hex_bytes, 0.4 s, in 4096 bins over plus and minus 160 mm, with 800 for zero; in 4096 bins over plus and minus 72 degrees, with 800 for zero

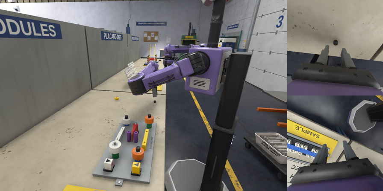R 225 274 1352, 0 100 0, 46 0 -89, 50. L 95 381 1043, 14 99 -3, 20 0 98, 40. Base. Camera 1307, 1 35 94, 100 -2 0

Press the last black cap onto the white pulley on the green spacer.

8008008008008008007788538029E280080080093D800800800
